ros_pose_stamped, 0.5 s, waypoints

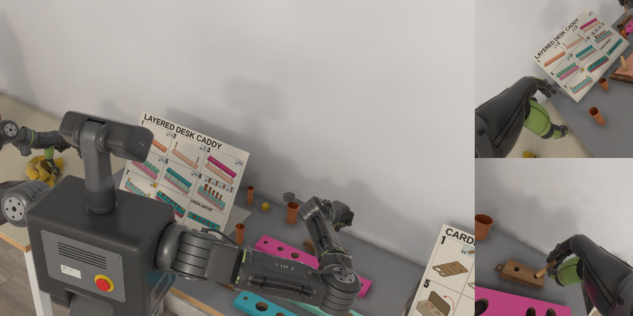R 545 -433 124, 25 -10 -96, 91 -33 27, 2, tips 15 38 124, 24 58 125, 6 51 125, -10 40 58, -21 41 53. L 443 402 182, 26 -24 -94, -77 54 -35, 70, tips 15 -5 124, 24 -89 125, 6 -90 125, -10 -40 66, -21 -39 59. Base. Camera -853 -616 1300, 78 28 -57, 36 -93 4
right_pose: {position: {x: 0.5454, y: -0.4327, z: 0.1245}, orientation: {x: 0.812, y: 0.568, z: 0.075, w: 0.111}}
right_gripper: {position: 0.0015}
right_thumb: {thumb_x: 0.0151, thumb_y: 0.0377, thumb_z: 0.1239}
right_index: {index_x: 0.0243, index_y: 0.0578, index_z: 0.1254}
right_middle: {middle_x: 0.0060, middle_y: 0.0506, middle_z: 0.1246}
right_ring: {ring_x: -0.0097, ring_y: 0.0404, ring_z: 0.0582}
right_little: {little_x: -0.0214, little_y: 0.0405, little_z: 0.0529}
left_pose: {position: {x: 0.4427, y: 0.4023, z: 0.1825}, orientation: {x: -0.449, y: 0.875, z: -0.168, w: 0.062}}
left_gripper: {position: 0.0696}
left_thumb: {thumb_x: 0.0150, thumb_y: -0.0046, thumb_z: 0.1244}
left_index: {index_x: 0.0239, index_y: -0.0888, index_z: 0.1253}
left_middle: {middle_x: 0.0058, middle_y: -0.0896, middle_z: 0.1253}
left_ring: {ring_x: -0.0097, ring_y: -0.0401, ring_z: 0.0663}
left_little: {little_x: -0.0212, little_y: -0.0395, little_z: 0.0592}
base: {forward: 0.0000, left: 0.0000, turn_left: 0.000}

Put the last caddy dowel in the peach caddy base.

right_pose: {position: {x: 0.4757, y: -0.3477, z: 0.1340}, orientation: {x: 0.674, y: 0.726, z: 0.096, w: 0.093}}
right_gripper: {position: 0.0000}
right_thumb: {thumb_x: 0.0161, thumb_y: 0.0458, thumb_z: 0.1211}
right_index: {index_x: 0.0227, index_y: 0.0527, index_z: 0.1241}
right_middle: {middle_x: 0.0060, middle_y: 0.0496, middle_z: 0.1242}
right_ring: {ring_x: -0.0098, ring_y: 0.0412, ring_z: 0.0566}
right_little: {little_x: -0.0212, little_y: 0.0411, little_z: 0.0520}
left_pose: {position: {x: 0.4420, y: 0.4022, z: 0.1827}, orientation: {x: -0.449, y: 0.875, z: -0.168, w: 0.062}}
left_gripper: {position: 0.0701}
left_thumb: {thumb_x: 0.0151, thumb_y: -0.0039, thumb_z: 0.1244}
left_index: {index_x: 0.0237, index_y: -0.0884, index_z: 0.1253}
left_middle: {middle_x: 0.0058, middle_y: -0.0897, middle_z: 0.1253}
left_ring: {ring_x: -0.0098, ring_y: -0.0408, ring_z: 0.0660}
left_little: {little_x: -0.0209, little_y: -0.0395, little_z: 0.0593}
base: {forward: -0.0003, left: -0.0001, turn_left: 0.000}
